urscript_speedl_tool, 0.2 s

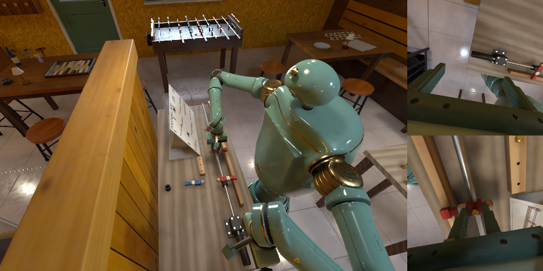R 63 848 672, 0 100 -1, -98 0 -18, 28. L 129 592 117, 0 100 0, -17 0 99, 110. Base. Camera 926, -1 74 68, 100 1 0

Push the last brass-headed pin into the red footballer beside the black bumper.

speedl(in_tool([-0.002, -0.001, -0.028, 0.00, 0.00, 0.00]), a=5) # right
rq_move(181) # right
speedl(in_tool([0.000, 0.000, 0.000, 0.00, 0.00, 0.00]), a=5) # left
rq_move(0) # left
set_base([0.000, 0.000, 0.00])
